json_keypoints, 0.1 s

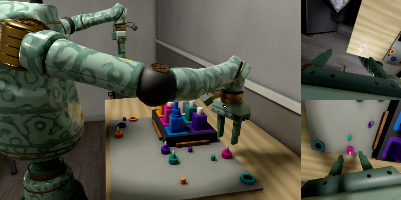R 593 -253 82, -1 0 -100, -30 95 1, 46. L 367 458 254, 1 0 -100, 0 -100 0, 110. Base. Camera 196 -868 449, 22 92 -33, 97 -24 -2
{"right": {"points": [594.8, -253.3, 201.7, 603.5, -284.4, 81.5, 583.3, -221.1, 82.0]}, "left": {"points": [365.8, 458.0, 373.7, 366.7, 392.7, 253.9, 366.7, 522.7, 253.5]}, "base": [0.0, 0.0, 0.000]}

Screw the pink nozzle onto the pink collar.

{"right": {"points": [596.1, -254.9, 194.2, 607.2, -286.1, 74.2, 583.8, -224.0, 74.2]}, "left": {"points": [365.8, 458.4, 373.4, 366.7, 393.1, 253.6, 366.7, 523.1, 253.3]}}
